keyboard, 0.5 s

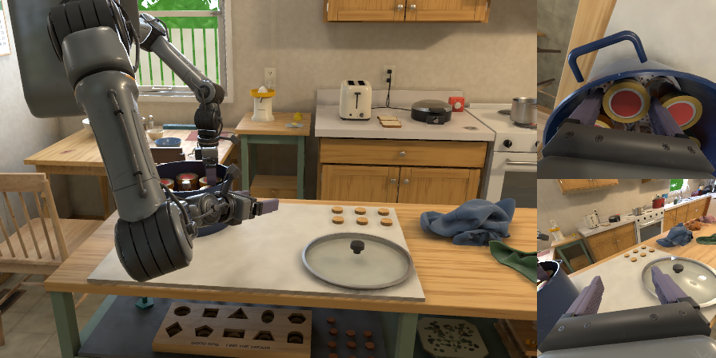R -25 462 1107, 59 21 78, 80 0 -60, 84. L -192 544 1472, 0 100 0, 19 0 -98, 78. Base. Camera 665, 0 34 94, 100 0 0

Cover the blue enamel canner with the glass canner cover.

L> r66
